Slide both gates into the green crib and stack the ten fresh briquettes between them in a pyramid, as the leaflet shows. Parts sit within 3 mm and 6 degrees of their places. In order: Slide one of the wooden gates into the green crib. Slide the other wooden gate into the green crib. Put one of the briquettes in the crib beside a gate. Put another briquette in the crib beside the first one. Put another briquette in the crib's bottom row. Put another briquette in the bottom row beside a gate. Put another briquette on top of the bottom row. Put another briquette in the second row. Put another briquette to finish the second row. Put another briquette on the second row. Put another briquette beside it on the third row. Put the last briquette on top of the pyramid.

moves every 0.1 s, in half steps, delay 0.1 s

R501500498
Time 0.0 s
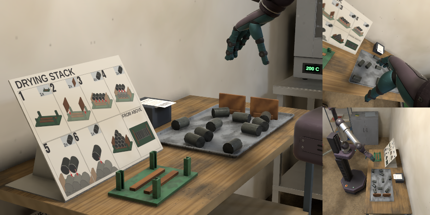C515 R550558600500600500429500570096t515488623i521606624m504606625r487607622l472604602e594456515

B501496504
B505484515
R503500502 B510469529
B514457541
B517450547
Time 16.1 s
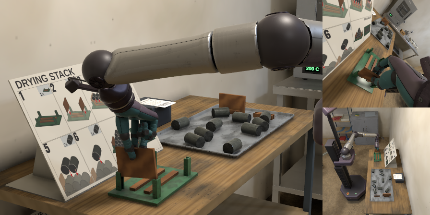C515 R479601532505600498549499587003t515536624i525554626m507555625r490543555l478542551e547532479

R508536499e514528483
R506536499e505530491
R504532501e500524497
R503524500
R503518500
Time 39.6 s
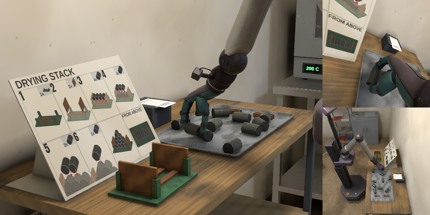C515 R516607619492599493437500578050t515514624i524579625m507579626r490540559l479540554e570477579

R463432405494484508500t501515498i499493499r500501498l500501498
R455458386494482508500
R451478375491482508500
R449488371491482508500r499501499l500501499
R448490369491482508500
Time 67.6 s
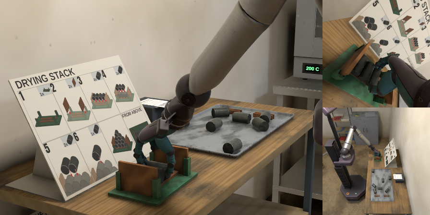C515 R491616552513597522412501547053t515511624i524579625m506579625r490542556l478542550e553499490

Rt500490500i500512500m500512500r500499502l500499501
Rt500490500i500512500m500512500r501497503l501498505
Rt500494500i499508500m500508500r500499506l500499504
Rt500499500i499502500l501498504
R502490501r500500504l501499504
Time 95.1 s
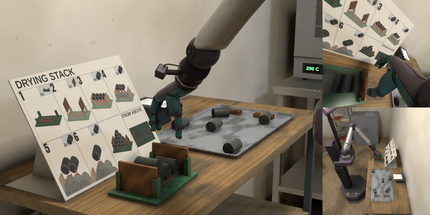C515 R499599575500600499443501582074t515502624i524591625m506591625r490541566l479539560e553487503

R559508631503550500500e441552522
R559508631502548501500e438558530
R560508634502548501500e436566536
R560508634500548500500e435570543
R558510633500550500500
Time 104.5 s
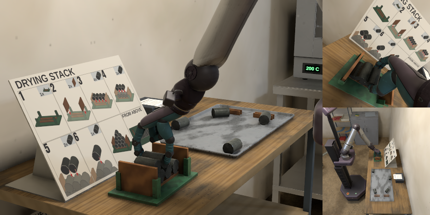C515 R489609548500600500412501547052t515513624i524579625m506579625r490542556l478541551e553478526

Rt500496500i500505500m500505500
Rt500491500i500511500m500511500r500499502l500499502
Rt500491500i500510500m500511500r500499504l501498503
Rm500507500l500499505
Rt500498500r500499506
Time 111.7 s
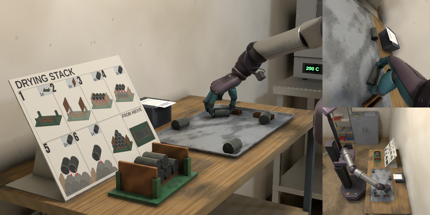C515 R543620698493597524404500473050t515513624i524579626m506579625r490540564l479540558e616540626

R499432494500504500500i499491499r500500497l501500498
R496406486500506500500r500500497l501501498
R485398458499512502500r500500497l501501498
R474408426497516500500e541398477
R464436395497518500500r500500497l500500498
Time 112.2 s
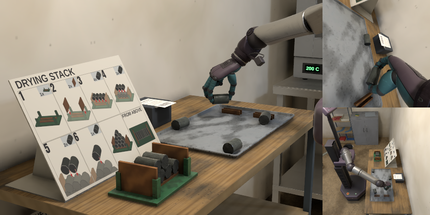C515 R541604693495597524402500478050t515513624i523578626m506578625r491540560l479540554e621525623

R457462374497518500500
R454482364497518500500r500501498l500500498
R455490360496520499500
R455494360496520499500
R454494359494520501500t500515498r499501499l500501499
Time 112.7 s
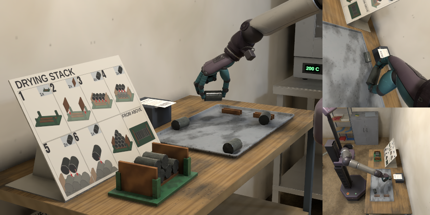C515 R532599667498597523400500492050t515513624i523578626m506578625r491541558l479540552e623505616

R452494360496520502500
R452492360496520502500
R454492362497520500500i500492499r500501499
R454492362496520499500
R454494362496520499500
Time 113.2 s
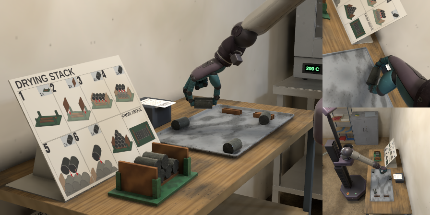C515 R522598639501598520400500506050t515513624i524578626m506579625r490542556l478541551e608486605

R454494362497520500500
R454492362497520500500
R456492363497520500500
R454490364497520500500
R456490366497520500500
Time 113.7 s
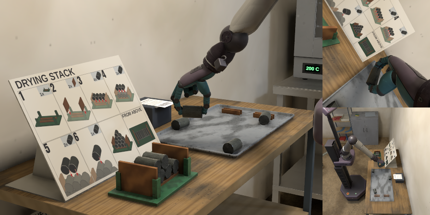C515 R513598611504598517402500520050t515513624i524578626m506579625r490542556l479541551e584472583

R455490367499520502500
R455492367499520502500e422480357
R455492367499518502500e435488359
R456492366497518500500e446494358
R456492366497518500500e456500356
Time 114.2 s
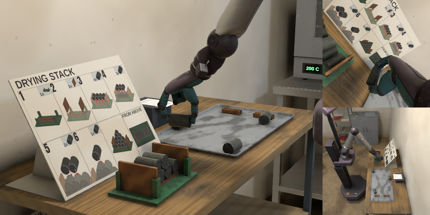C515 R504596585505599515406500533050t515513624i524578626m506579625r490542556l479541551e569468554

R456494368497520500500e466506359
R460498377497518500500e474510378
R466502389497516500500
R474512410497514500500t502515498i499492499m500493499r500501499
R481518434497512500500
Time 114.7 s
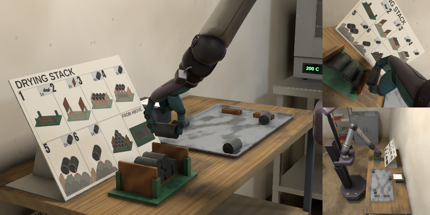C515 R495596561506599513410500544050t515513624i524578626m506579625r490542556l479541551e563470531

R491522460
R496518479
hold
hold
hold
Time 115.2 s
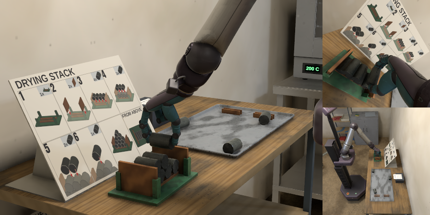C515 R494600556507599512412501547050t515513624i524578626m506578625r490543556l479541551e560472528

R503500500
hold
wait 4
R503498502
R505498504
hold
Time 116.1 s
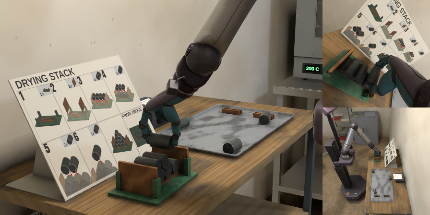C515 R494600556507599512412501547050t515513624i524578626m506578625r490543556l479541551e560472528

hold
hold
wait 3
R500512503
R498524503500500503500
R498538503
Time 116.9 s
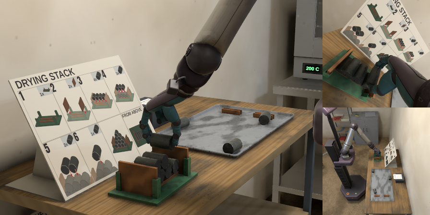C515 R494601556507599512412501547050t515513624i524578626m506578625r490543556l479541551e559473528

R499544502
R502540501
R503530500
hold
hold
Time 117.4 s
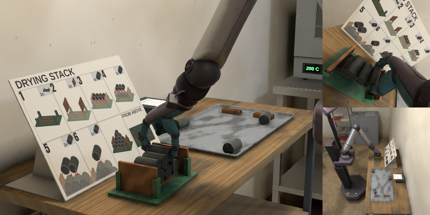C515 R493608556506599512412500547050t515513624i524578626m506578625r490543556l479541551e553477530

R502500501
hold
hold
Rt500508499i500496499m500496499
Rt499500500i500499500m500499500
Rt500498500i500502500m500502500
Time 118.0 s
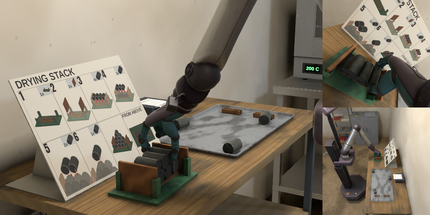C515 R493609556506599512412500547051t515513624i524578625m506579625r490543556l479541551e553478530

Rt500496500i500505500m500505500
Rt500491500i500512500m500511500r500499502l500499502
Rt500490500i500511500m500511500r500498506l500499504
Rt500494500r500499504l500499503
Rm500503500r500499503l501499505
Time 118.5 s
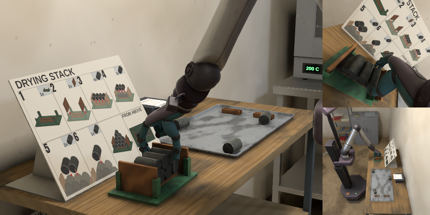C515 R493609556506599512412500547073t515503624i524590626m507590625r490541559l478540554e553478530

Rr500499505
R503496500l500499504
R503488500r500500504l500500502
R503474500
R506456505500504500500
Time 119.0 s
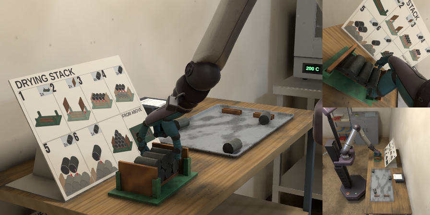C515 R493608556506599512412500547074t515502624i524591625m507591625r490540565l479539559e554477529

R511438511498514499500
R524438521496526499500
R537454534496538499500
R548476546494546498500
R555494553494550498500
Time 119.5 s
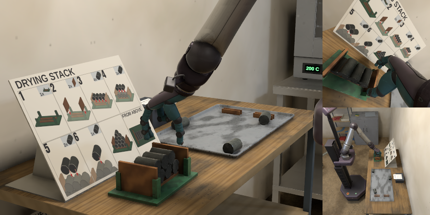C515 R496598560508599509420501560074t515502624i524591625m507591625r490540566l479539559e562471529

R556504555493550499500
R559508554494550501500
R561508556494552501500
R558508556494552501500
R558508556494552501500
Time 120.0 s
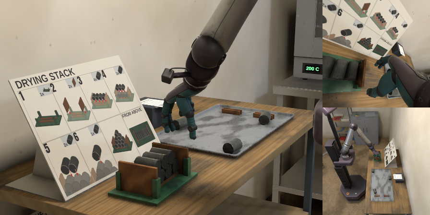C515 R507599571510600502446504584074t515502624i524591625m507591625r490540566l479539559e563470534

R558510556494552501500e495504519
R559510554493552502500
R559510557495552503500
R559510557495552503500
R559510557495550503500
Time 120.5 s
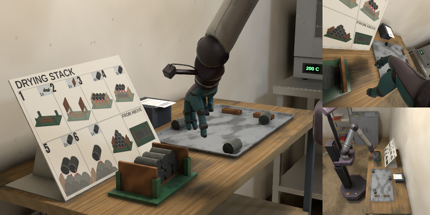C515 R519601582507600494479507597074t515502624i524591625m507591625r490540566l479539559e562470538

R559508554495550503500
R559508554496552505500
R559508554496552505500e492506527
R559510554496552505500
R558510556498552503500
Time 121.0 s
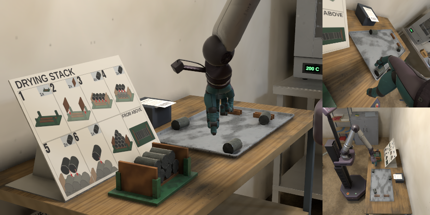C515 R530603593501599489515511598074t515502624i524591625m507591625r490540566l479539559e561471545

R559510554498552503500
R556512552499550504500
R551516545498544506500
R541518538499538504500
R532518528498530503500
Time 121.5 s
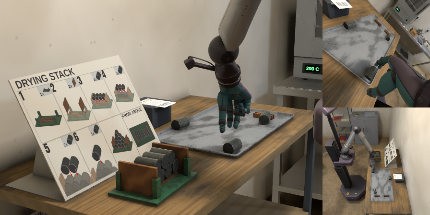C515 R540606603494599488547513587074t515502624i524591625m507591625r490540566l479539559e559473552

R522518517499520502500
R513514510e495510522
R506510505e498506516
Re500504513
R504502501
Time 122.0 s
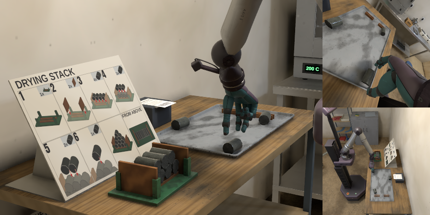C515 R543609606492599488556514582074t515502624i524591625m507591625r490540566l479539559e558475556

hold
R503500500
hold
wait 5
R502510501t500505500i500495500m500495500
R500524503
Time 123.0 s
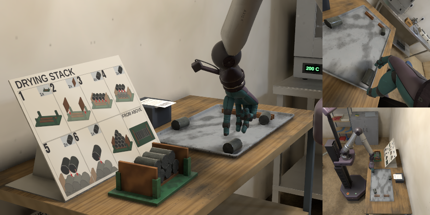C515 R543609606492599488556514582074t515502624i524591625m507591625r490540566l479539559e558475557

R499542504t500505500m500495500
R499552504t500505500i500495500m500495500
R502548501i500495500m500495500
R502536501t500504500i500495500m500495500
R503520500t500504500i500495500m500495500
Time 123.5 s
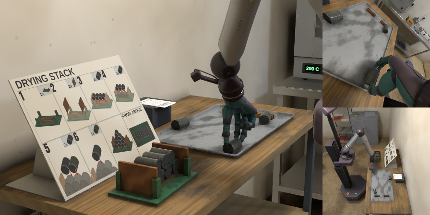C515 R543618607492599488556514582058t515510624i524583625m506583626r490540566l479539559e551482559

Rt500504500i500495500m500495500
Rt500499500i500495500m500495500
Rt500503500i499499500m500499500
Rt500509500i499497500m500497499r500500499l500500499
R501498498t501516498i499496499m500496498r500500497l500500497
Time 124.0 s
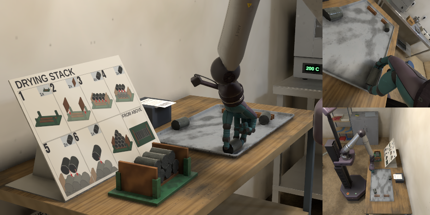C515 R543619607492599488556514582053t515511624i524579626m506579626r490540565l479540559e550483559

R503484500t501516498i500494499m500494498l501500497
R503466500500498500500t501516498i500493499m500492499r500500497
R501440498502492501500i499491499r500500497l501501498e544456484
R495420493502484501500l500500498e563442476
R485412483500470500500m499491498r500500497l500500498e570438466
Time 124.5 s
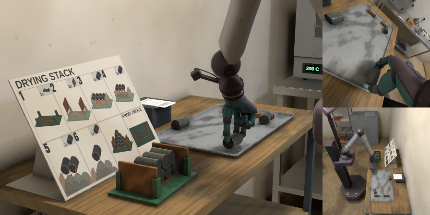C515 R542612606492599488553514584051t515513624i524579625m507579626r491540561l479540555e556477557

R474418469500460500500l500500498e571442465
R459436455500452500500r499501497l500501498e557456463
R449454442500450500500e540468465
R441470436500448500500e524480466
R439480432500448500500t500515498i500492499r500501498l500501498
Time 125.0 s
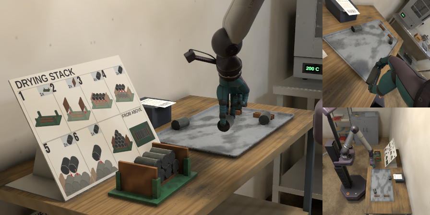C515 R534599598496599487525514596051t516513624i523579625m506579626r490541558l478541552e567468549

R436486429500448500500
R436488429500450500500
R436488429500450500500r500502499
R436488429499450502500
R436488429499448502500
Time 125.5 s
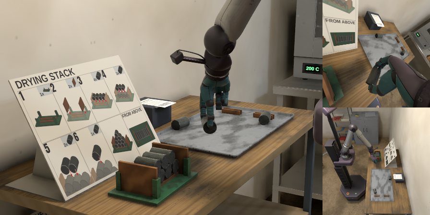C515 R521597583502599486489514598051t515513624i524579625m506579626r490543555l478542551e569466545

R436488429499448502500
R436488429500448500500e498500483
R436488429500448500500
R436488429502448501500
R437490428499448502500
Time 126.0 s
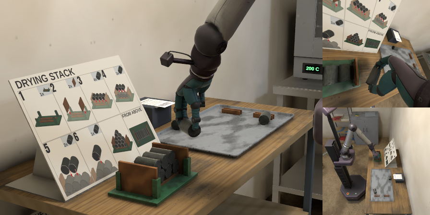C515 R508595569507599488455514588051t515513624i524579625m506579626r490543555l478542551e568466542

R436488429499450502500
R436488429499450502500
R436488429499448502500
R441490430500450500500
R444494435500452500500
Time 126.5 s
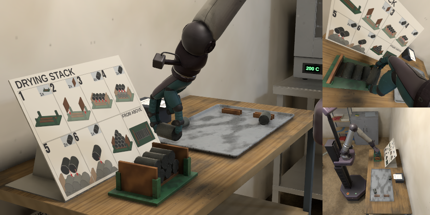C515 R495593554510599491427514566051t515513624i524579625m506579626r490543555l478542551e566468544

R449500442500458503500e476514501
R462508455499466502500e476516499
R473514466499474502500e475516496
R485514480e480514497
R493514489e484510498
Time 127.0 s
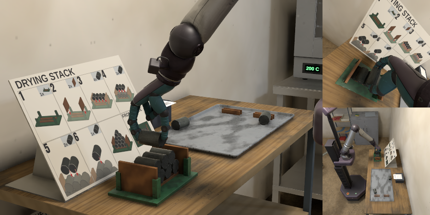C515 R487595545512599493413514548051t515513624i524579625m506579626r490543555l478542551e562471544

hold
hold
hold
hold
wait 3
R504504501502498501500
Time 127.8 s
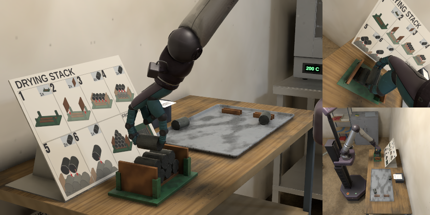C515 R486596545512599493413514547051t515513624i524579625m506579626r490543555l478542551e561471544

R504512501502496501500
R506518499
R504522501
R503518500t499515498
R503514500
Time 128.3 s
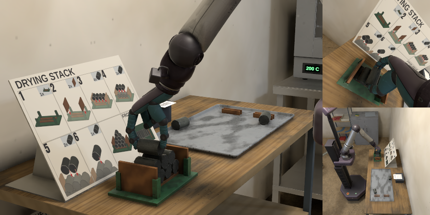C515 R487599544511599494412513546051t515513624i524579625m506579626r490543555l478542551e558473542

hold
hold
hold
hold
Rt501507500i500496500m500496499
Rt501500500i500500501m500499500
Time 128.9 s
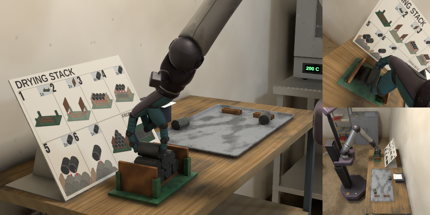C515 R487601544511599494412513546051t514513624i524579625m506579626r490543555l478542551e558473541

Rt500498500i500502500m500502500
Rt500496500i500504500m500504500
Rt500491500i500511500m500512500r500499502l500499501
Rt500491500i500511500r500496504l501498505
Rt501494500i500507500r500499505l500499504
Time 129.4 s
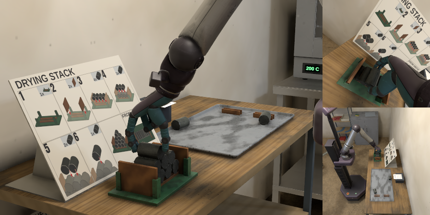C515 R487601544511599494412513546070t514504624i524589626m506589626r490542557l478541552e558473541

Rt501498500r500499503l501498504
Rr500501505l500499504
Rt500501500l501499504
R503488500
R503472500r500500502
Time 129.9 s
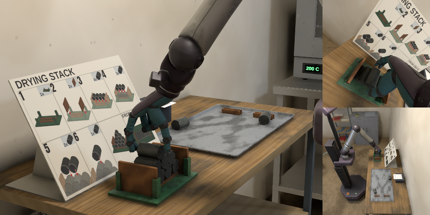C515 R487600544511599494412513546074t515502624i524591626m506592626r490541564l479539559e558473541

R510450510500504500500l500500501
R522432530500510500500r500499501
R541436558500518503500r500499501
R561462587500526503500e557468509
R576490606502532501500
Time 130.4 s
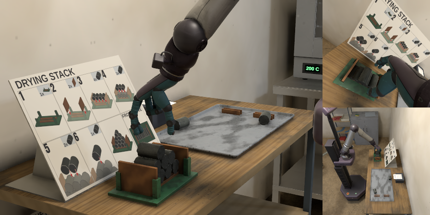C515 R492590552510599493416512553074t515503624i524591626m506592626r490540566l479539560e568467546

R583506617502534501500
R585510621503536502500
R588512624503536502500m500499500
R588514624503536502500e508496496
R588514624503536502500e498500496
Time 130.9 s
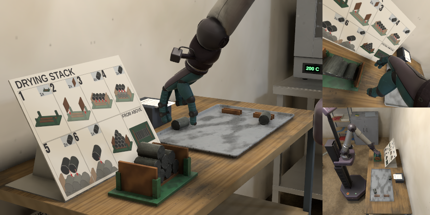C515 R508592576507600493431510572073t515503624i524591626m506591626r490540566l479539560e573465546

R587514622503536502500e488506496
R587514622503536502500e478510498
R587514622503536502500e467516494
R588514624503536502500e447528483
R588514624504536501500e421546468
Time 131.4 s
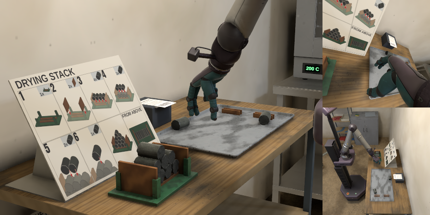C515 R525595601503600493451508587073t515503624i524591626m506591626r490540566l479539560e568467545

R587512622504534501500e415554479
R585510621504534501500e424554506
R586510624504536501500
R588512624504536501500
R588514624504536501500e461548571
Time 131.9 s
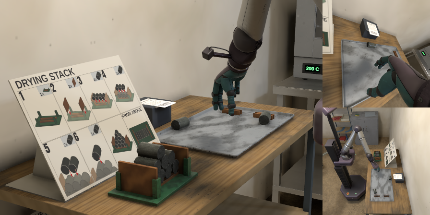C515 R541598626501600495474506596073t515503624i524591626m506591626r490540566l479539560e554477548

R587514622504536501500e471546579
R587514622504536501500e480544586
R587514622504536501500e488546590
R587514622504536501500e486554588
R587514622504536498500e484562584
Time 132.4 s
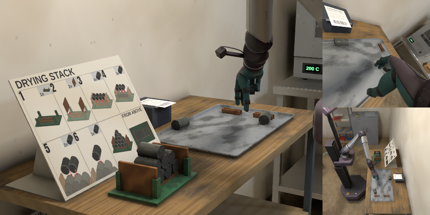C515 R558602651499600497499503600073t515503624i524591626m506591626r490540566l479539560e549486565

R585514621504536498500e484570582
R582514616504534498500e480580576
R575516605504530501500e481584569
R563518588504526501500e484578559
R549522567503520500500
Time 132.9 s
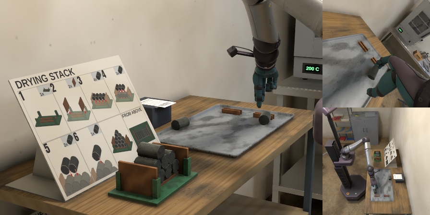C515 R574605674499600499521501598073t515503624i524591626m506591626r490540566l479539560e546502580

R534522544503514500500
R519520525
R508514512
hold
R503502500
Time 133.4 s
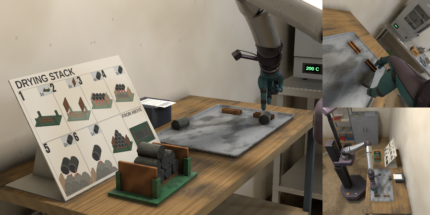C515 R578609680500600500527500596073t515503624i524591626m506591626r490540566l479539560e545508585

hold
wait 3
R500498497
R501498496
hold
hold
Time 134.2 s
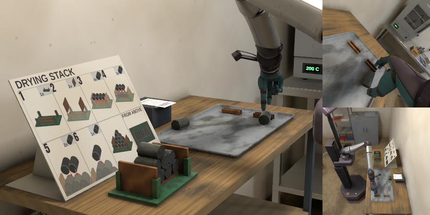C515 R578609680500600500527500596073t515503624i524591626m506591626r490540566l479539560e546508585

R501500498
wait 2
R502510497500502500500t500505500i500497500m500495500
R502522497
R502538497t500505500m500495500
R503548500500502500500t500505500i500497500m500495500
R503546500t500505500i500497500m500495500
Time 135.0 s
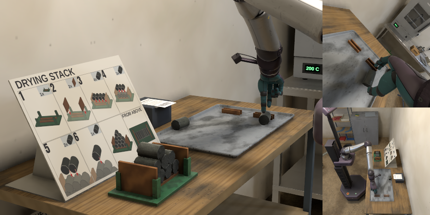C515 R578613680500600500528500596064t515508624i524588626m506586626r490540566l479539560e546510587

R501536498t500504500i500497500m500495500
Rt500504500i500496500m500495500
Rt500504500m500494500
R501502498t500504500i500496500m500499500
Rt500499500i500496500
